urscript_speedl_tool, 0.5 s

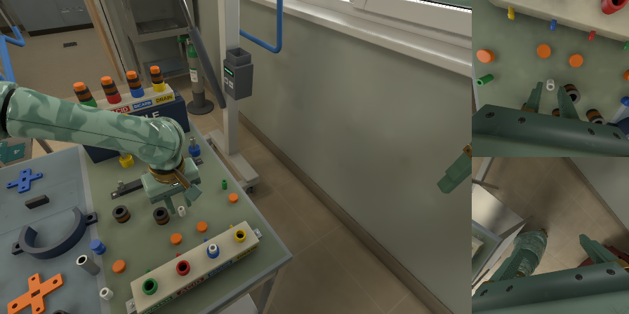R 397 287 220, 0 100 0, 100 0 -9, 110. L -136 474 309, 0 100 0, -86 0 -51, 30. Base. Head 5 45. Camera 1366, 0 71 71, 100 0 0

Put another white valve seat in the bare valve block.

speedl(in_tool([0.000, 0.000, 0.000, 0.00, 0.00, 0.00]), a=5) # right
rq_move(0) # right
speedl(in_tool([0.000, -0.001, 0.020, -0.01, 0.01, 0.00]), a=5) # left
rq_move(185) # left
set_base([0.000, 0.000, 0.000])
set_head([0.00, 0.00])
